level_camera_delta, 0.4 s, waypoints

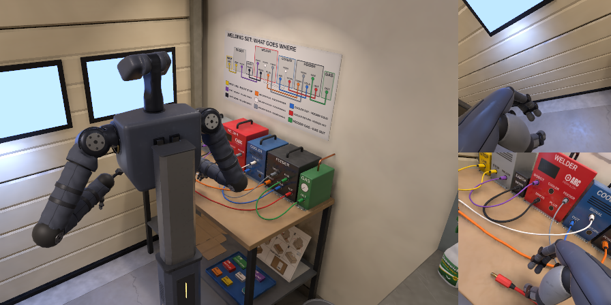R -146 1038 1771, -18 97 15, 63 0 78, 24, tips 15 27 124, 24 66 126, 6 66 125, -10 40 66, -21 39 59. L -557 952 1375, 0 98 19, 88 9 -46, 23, tips 15 -28 124, 23 -66 125, 6 -66 125, -10 -40 66, -21 -39 59. Base. Camera 1938, 1 44 90, 100 -3 0

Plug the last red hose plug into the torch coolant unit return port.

R473523514495507491499t501500500i500500499m500500500r500500500l500500500 L500500500500500500501t500500500i500500500m500500500r500500500l500500499 B500500500
